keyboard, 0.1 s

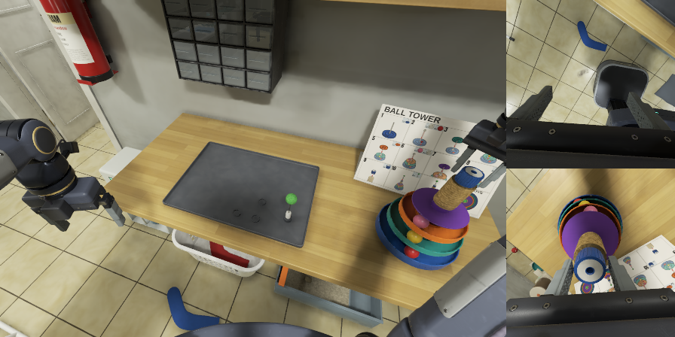R 524 400 380, -1 100 0, -57 0 82, 51. L -355 440 272, 0 100 0, 100 0 10, 110. Base. Head 0 45. Camera 691, 0 71 71, 100 0 0

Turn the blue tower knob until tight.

R> x13
